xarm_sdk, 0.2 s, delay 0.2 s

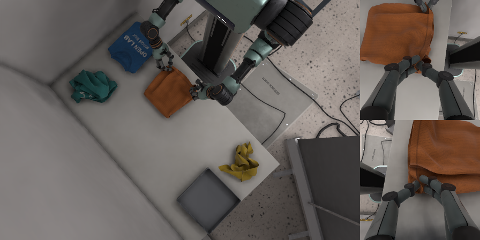R 257 -80 36, 12 56 -82, 99 0 14, 0, tips 0 -8 145, 12 7 147, -12 13 145. L 267 103 76, 6 -53 -85, -100 0 -7, 0, tips 0 1 144, 12 -8 148, -12 -13 145. Base. Camera 534 230 1322, -8 -7 -99, -65 76 0
right.set_servo_cartesian([256.5, -79.8, 36.3, 170.2, -33.7, 95.6])
right.set_gripper_position(3)
right.move_thumb(0.0, -7.6, 145.0)
right.move_index(11.5, 6.8, 147.3)
right.move_middle(-11.5, 13.1, 144.6)
left.set_servo_cartesian([266.9, 103.2, 76.4, -175.0, -31.6, -92.7])
left.set_gripper_position(0)
left.move_thumb(0.0, 0.5, 144.4)
left.move_index(11.5, -7.6, 148.3)
left.move_middle(-11.5, -12.7, 144.8)
base.move(0.0, 0.0, 0.0)

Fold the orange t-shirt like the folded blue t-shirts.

right.set_servo_cartesian([256.1, -80.4, 35.8, 170.2, -33.7, 95.6])
right.set_gripper_position(55)
right.move_thumb(0.0, -16.7, 145.0)
right.move_index(11.5, 16.1, 146.3)
right.move_middle(-11.5, 17.2, 146.2)
left.set_servo_cartesian([266.8, 103.4, 76.4, -175.0, -31.6, -92.7])
left.move_thumb(0.0, -10.9, 138.2)
left.move_index(11.5, 7.7, 141.2)
left.move_middle(-11.5, -7.3, 142.5)
base.move(0.1, 0.0, 0.0)
